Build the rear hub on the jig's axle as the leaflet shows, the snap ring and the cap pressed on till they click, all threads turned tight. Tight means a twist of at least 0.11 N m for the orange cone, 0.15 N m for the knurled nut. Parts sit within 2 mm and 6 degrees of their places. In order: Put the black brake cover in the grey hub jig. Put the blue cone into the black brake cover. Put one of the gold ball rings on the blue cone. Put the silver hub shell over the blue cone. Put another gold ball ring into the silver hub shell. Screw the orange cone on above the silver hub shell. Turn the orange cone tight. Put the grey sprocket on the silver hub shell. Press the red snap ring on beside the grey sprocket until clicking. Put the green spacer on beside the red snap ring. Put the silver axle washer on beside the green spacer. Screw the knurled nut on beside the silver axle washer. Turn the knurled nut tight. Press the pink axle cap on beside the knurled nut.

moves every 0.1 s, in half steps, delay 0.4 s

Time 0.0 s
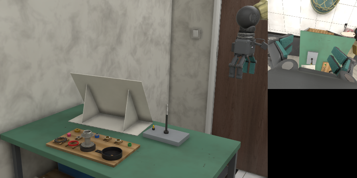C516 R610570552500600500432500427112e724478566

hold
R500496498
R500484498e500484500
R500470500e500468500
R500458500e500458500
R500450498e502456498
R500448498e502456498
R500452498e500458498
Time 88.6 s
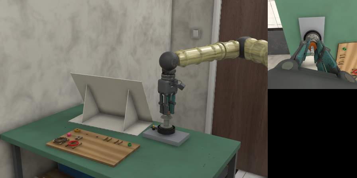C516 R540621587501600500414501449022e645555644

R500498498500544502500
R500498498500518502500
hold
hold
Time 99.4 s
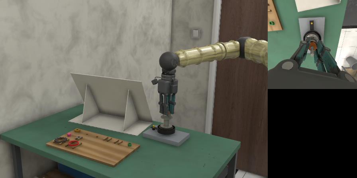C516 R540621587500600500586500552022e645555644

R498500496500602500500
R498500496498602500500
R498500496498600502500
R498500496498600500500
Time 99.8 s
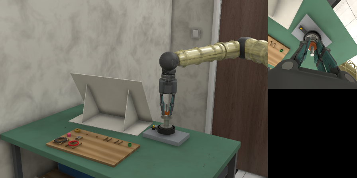C516 R540621587500600500598500479022e645555644

R498500496498602500500
R498500496500602500500
R498500496498600502500
R498500496498600502500
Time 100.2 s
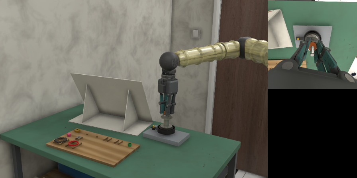C516 R540621587500600500556500417022e645555644

R498500498498600500500
R498500498498600500500
R498500498500602500500
R498500498500602500500
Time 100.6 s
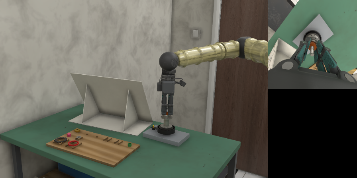C516 R540621587500600500484500401022e645555644

R498500498498600502500
R498500498500600502500
R498500498500590500500
R498500498498572500500
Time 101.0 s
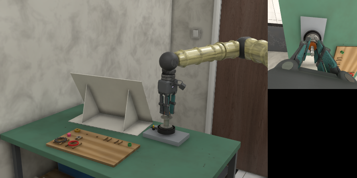C516 R540621587501600500420501439022e645554644

R500500496498546502500
R500500496500522502500
R500500496500508500500
hold
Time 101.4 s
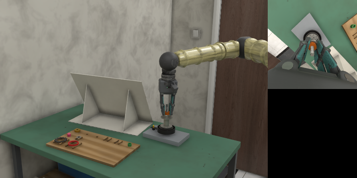C516 R540621587501600500400501507023e644554644

R500498498500500500500
hold
hold
hold
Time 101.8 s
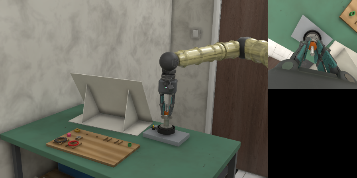C516 R540621587500600500403500526022e645555644

hold
R500498498500500500512
hold
hold
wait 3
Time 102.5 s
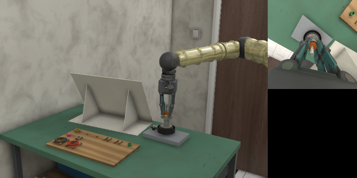C516 R540621587500600500404500527023e645555644

R500486498500502500500
R500470498
R498448496
R493432491
R477440472500502500500
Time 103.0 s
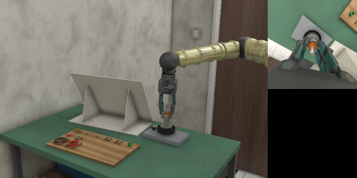C516 R540621587500600500404500527034e645555644

R461458452500504500500
R442486434500506498500
R433508421500506498500
R426518416500506500500
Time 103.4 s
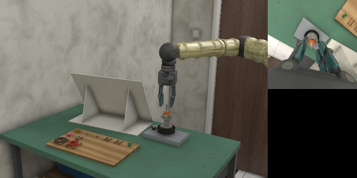C516 R538609585500600500404500528034e644553644

R424522414498506502500e374418454
R421524418498506502531e378438449
R414524433498508502500e383454444
R403526456498508500500e396470447
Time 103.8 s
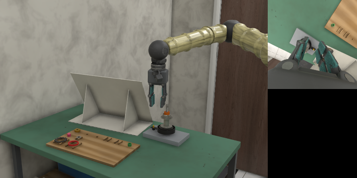C516 R525607571501600501405501532034e624534641

R392530484498506500500e406484448
R382532507498506502500e416494451
R377534520500508502500e420504452
R378532524500508502500e422514452
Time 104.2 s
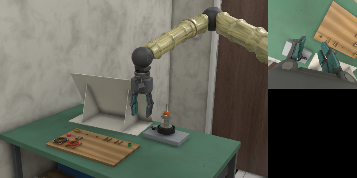C516 R509611557501600501407500536050e597518630

R380532523500508502500e426520452
R380532525500508504500e428526450
R378532526500508504500e425530444
R376532526500508502500e423538438
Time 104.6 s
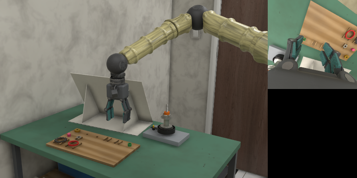C516 R481619558502600500409501542065e576516619

R376534526500508502500e422550434
R380536523500506504500e426554430
R386538525502506504500e427560424
R404536521e438560428
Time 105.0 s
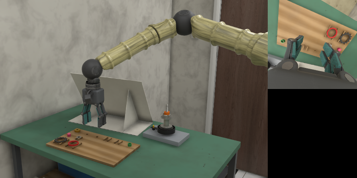C516 R454626563501600500412501547065e559521607

R427536516
R453528513500502504500
R477518511
R491508507
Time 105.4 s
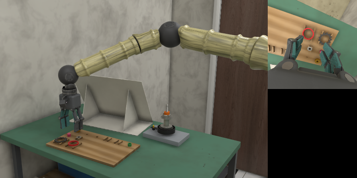C516 R429634568501600499414502551065e541533591

hold
hold
hold
hold
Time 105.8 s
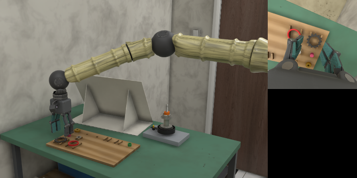C516 R420639570500600499415501552065e534542581

hold
hold
R495516494502500498500
R491530491
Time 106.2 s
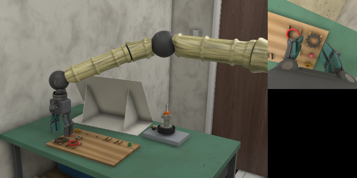C516 R420639571500600500414500552065e533543581

R491534491
R496526496
R500516500
R500508500
R500506498
